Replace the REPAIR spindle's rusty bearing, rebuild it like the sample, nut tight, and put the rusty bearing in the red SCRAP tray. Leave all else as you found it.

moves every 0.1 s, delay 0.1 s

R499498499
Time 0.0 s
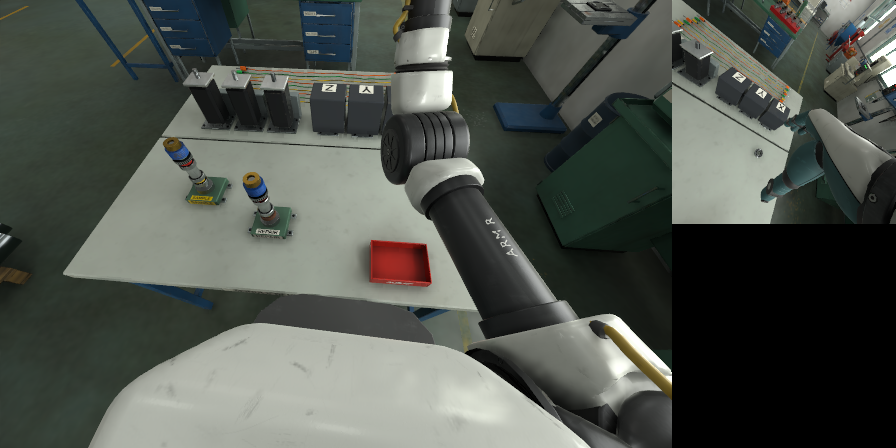C560 R541542382500600500512500599096t515488623i521606624m504606625r487607622l472604602e529557314

B500502501
B498505502
B497511504
R495498498 B495517506
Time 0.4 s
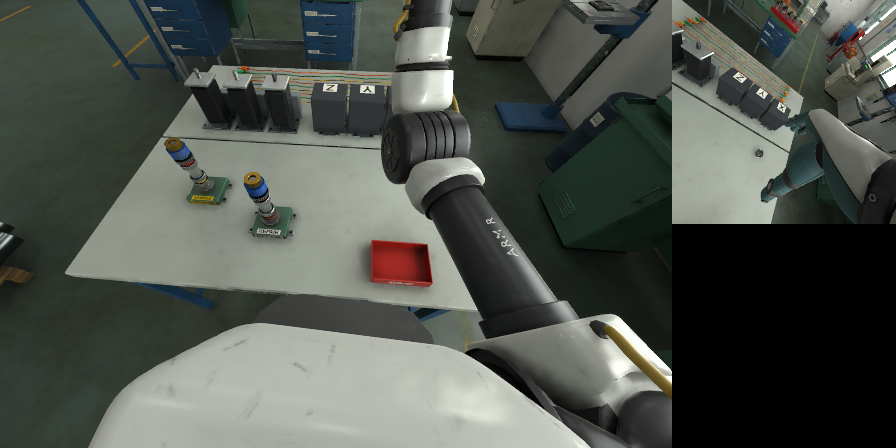C560 R541542382500600500512500599096t515488623i521606624m504606625r487607622l472604602e529556313

B493523508
B491529509
B490534511
B489538513
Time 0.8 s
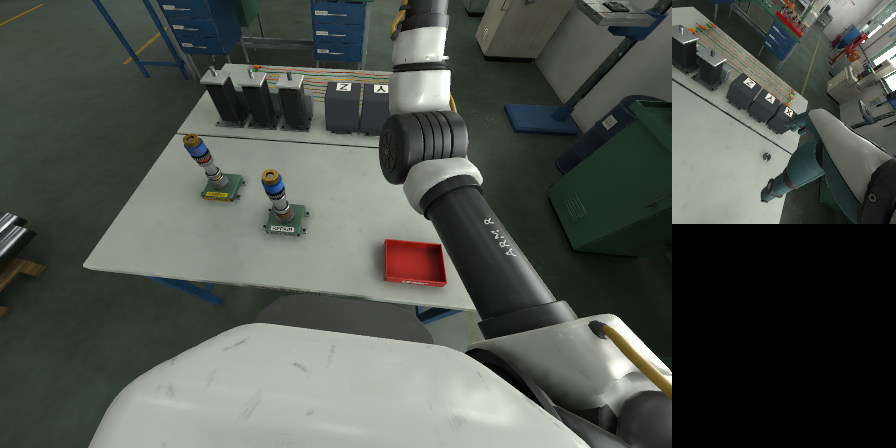C560 R540541382500600500512500599096t515488623i521606624m504606625r487607622l472604602e530556314

R500499499 B487542515
B486545516
B485549517
B484552518
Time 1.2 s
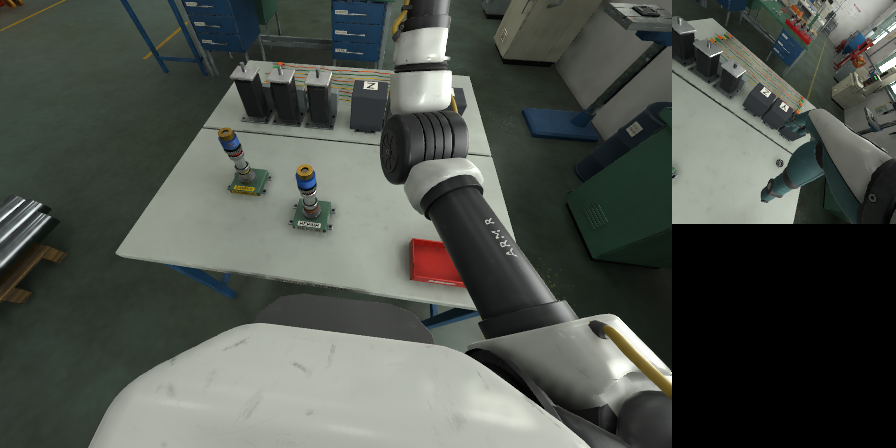C560 R540542382500600500512500599096t515488623i521606624m504606625r487607622l472604602e532557314

B483555518
B482556519
B482558520
B482558520
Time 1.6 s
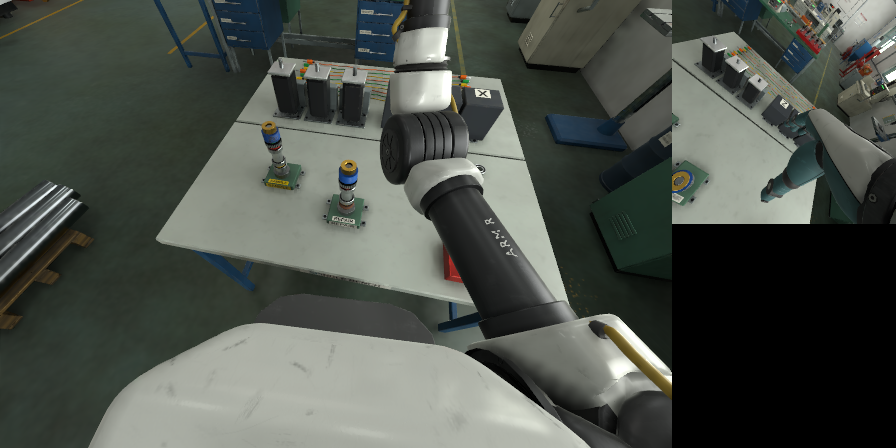C560 R540542382500600500512500599096t515488623i521606624m504606625r487607622l472604602e533557314

B482557520
B482557520
B483556519
B484554518
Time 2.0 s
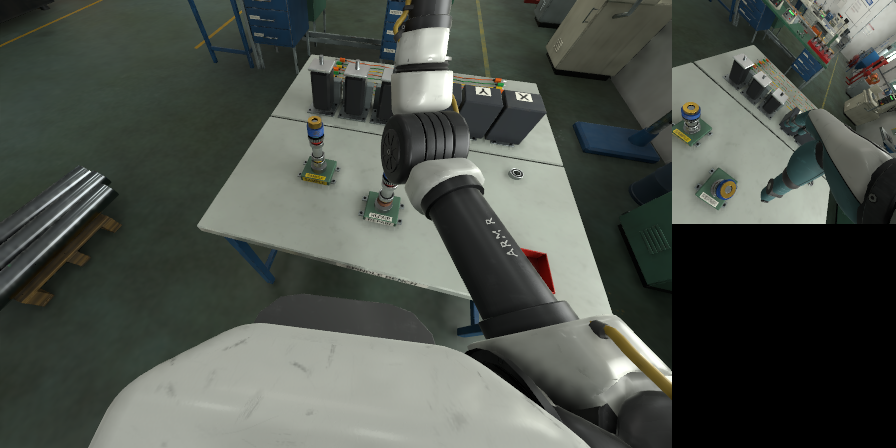C560 R541542382500600500512500599096t515488623i521606624m504606625r487607622l472604602e533557314

B484552518
B484550518
B485547517
B487543515
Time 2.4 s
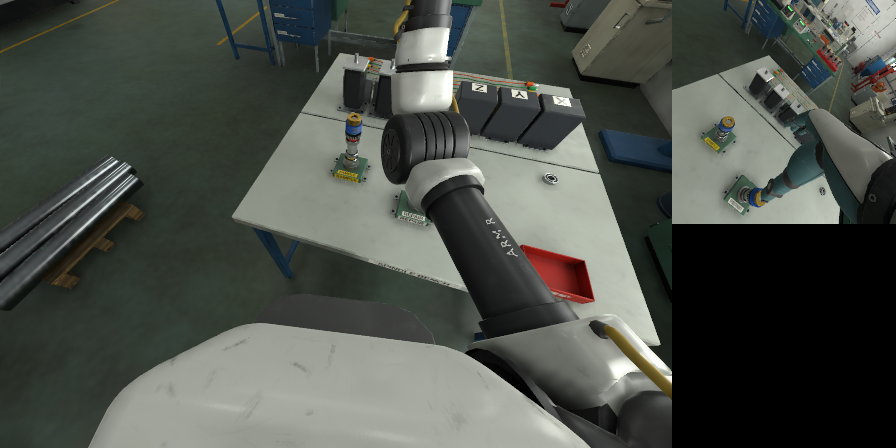C560 R541542382500600500512500599096t515488623i521606624m504606625r487607622l472604602e533557314

B489538513
B490534511
B491529510
B492524508
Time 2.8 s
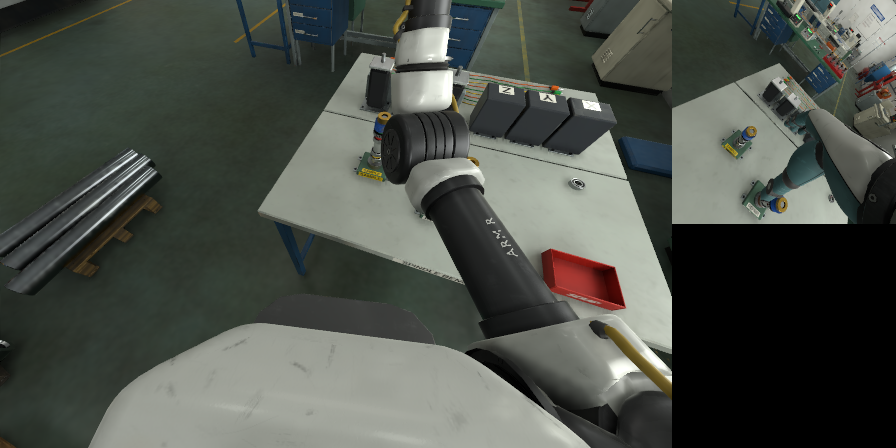C560 R541542382500600500512500599096t515488623i521606624m504606625r487607622l472604602e532557314

B494518506
B497512504
B498507503
hold
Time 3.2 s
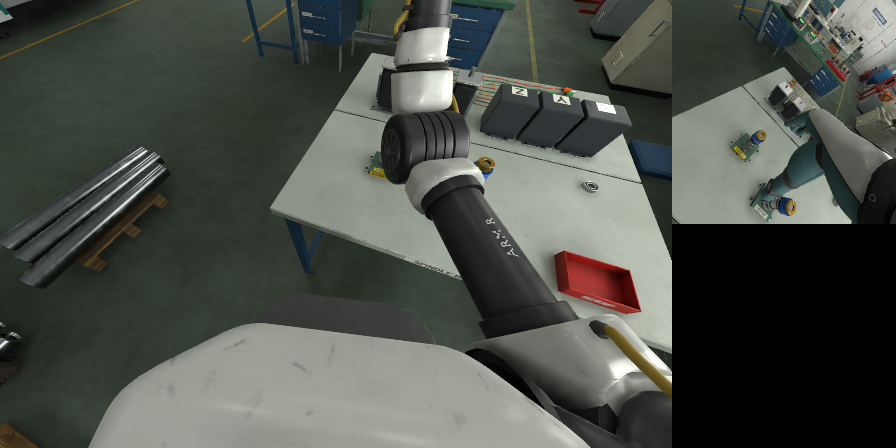C560 R541541382500600500512500599096t515488623i521606624m504606625r487607622l472604602e531557314

hold
hold
hold
hold
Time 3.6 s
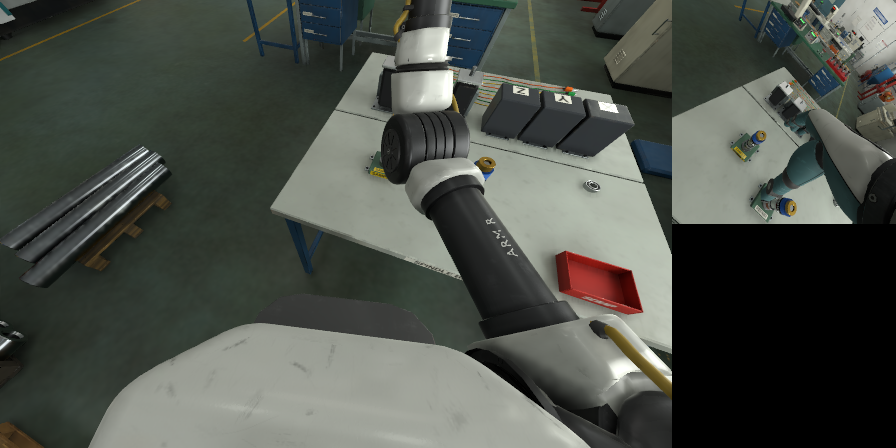C560 R541542382500600500512500599096t515488623i521606624m504606625r487607622l472604602e529557314

hold
hold
hold
hold
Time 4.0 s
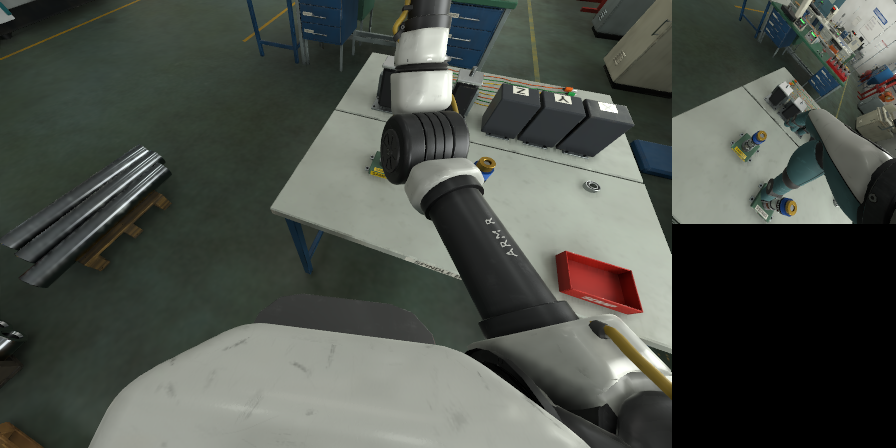C560 R541542382500600500512500599096t515488623i521606624m504606625r487607622l472604602e530557314

R505503501501501501500
R513510504501503502500
R525519508502506505500
R535526510502507507500
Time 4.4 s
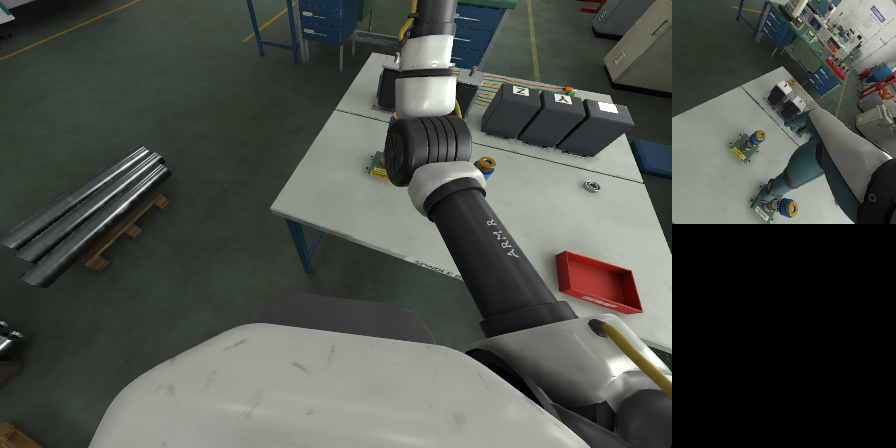C560 R544544383498600501514500599096t515488623i521606624m504606625r487607622l472604602e531558314

R543531510503509508500
R546533508504509508500
R546533505504510507500
R545532502504510507500
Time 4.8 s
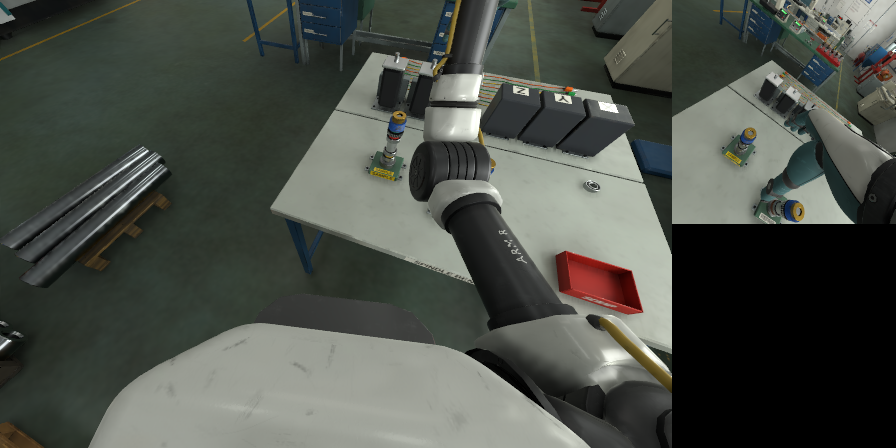C560 R561557388487599506526497597096t515488623i521606624m504606625r487607622l472604602e543568313

R543530499504509506500
R543529496505509506500
R543528493505509505500
R542526491504509505500
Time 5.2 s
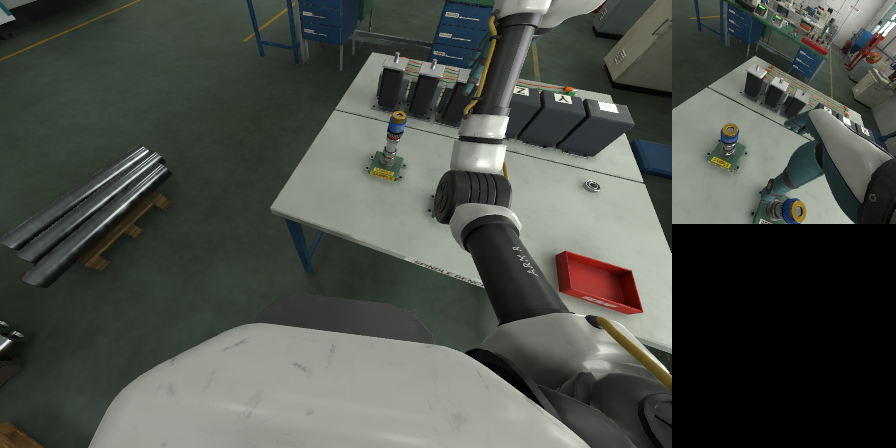C560 R579570388480597514539495592096t515488623i521606624m504606625r487607622l472604602e557580308

R540524489504508504500
R539522488504507504500
R537520486504507503500
R535518484504507503500
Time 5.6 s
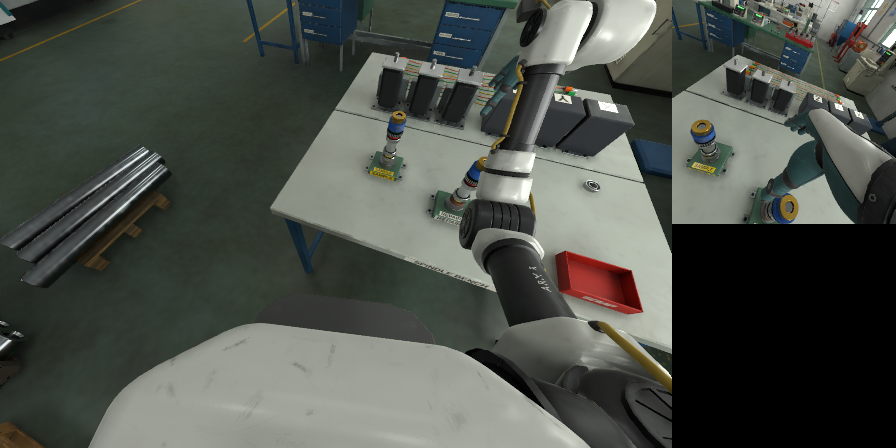C560 R595580384476595521548493587096t515488623i521606624m504606625r487607622l472604602e570590300

R532516482504506503500
R531514481504506503500
R528511481503505502500
R526510480503504502500
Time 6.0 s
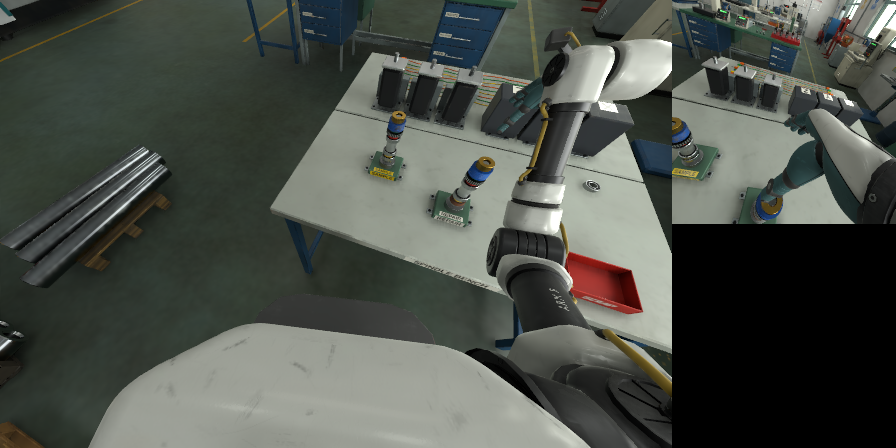C560 R608587378474592528556490582096t515488623i521606624m504606625r487607622l472604602e583597288

R523508480503504502500
R521507479503503502500
R517505479502503502500
R515504479502502502500
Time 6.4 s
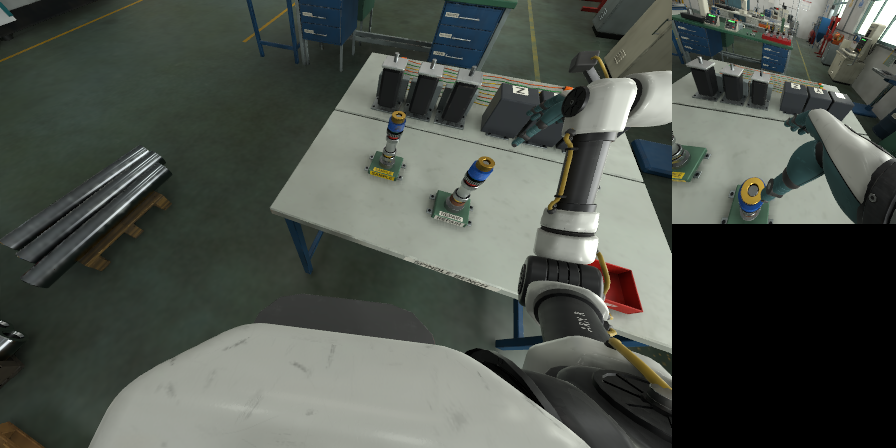C560 R618591370473590533560489579096t515488623i521606624m504606625r487607622l472604602e594599275

R512503480502501502500
R509502480501501503500
R506501481501500503500
R503500482500500503500
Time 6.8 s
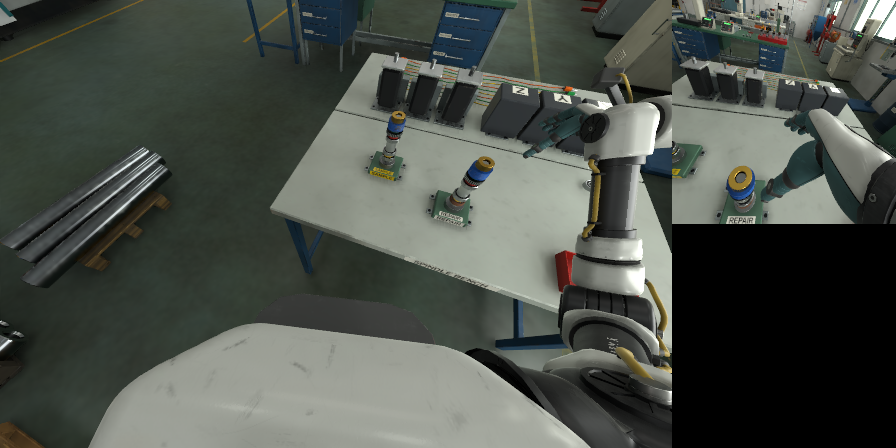C560 R622593363471589536562489577096t515488623i521606624m504606625r487607622l472604602e604598262

R500500482500499503500
R498500483499499503500
R495500483499499503500
R492500484498498504500
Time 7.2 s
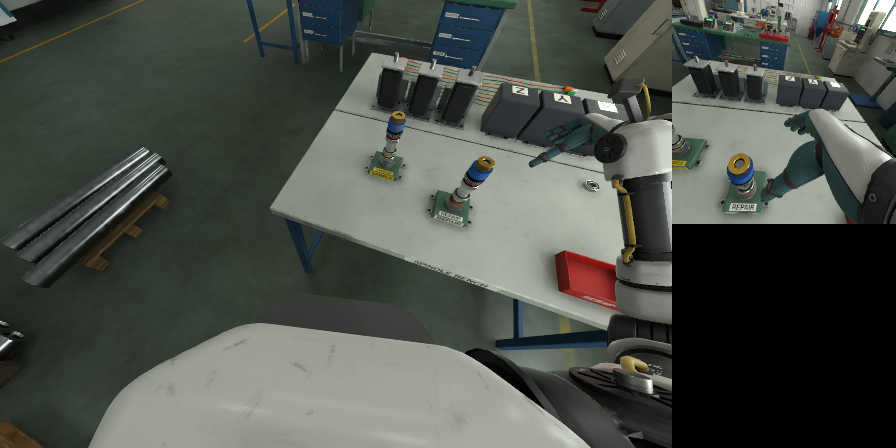C560 R623593356467588535562492578096t515488623i521606624m504606625r487607622l472604602e613592249

R490501485497498504500
R489501488497498504500
R490501491498499503500
R492500494498499502500
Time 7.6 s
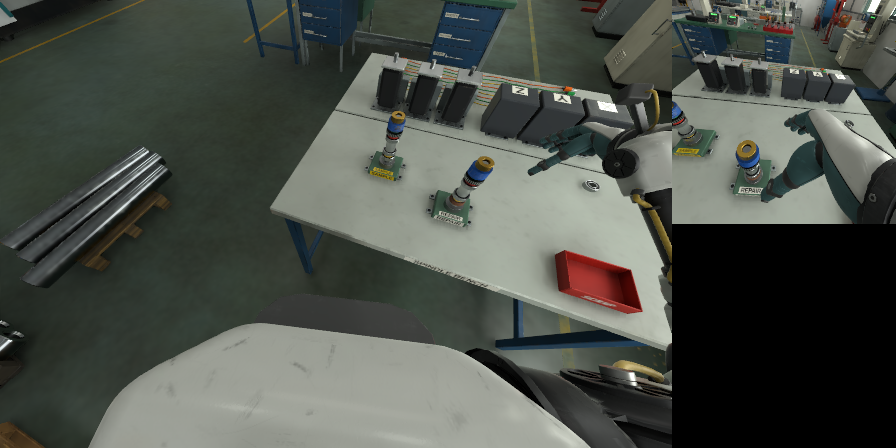C560 R619594350461587531560498580096t515488623i521606624m504606625r487607622l472604602e619583240

hold
hold
R499499500
hold
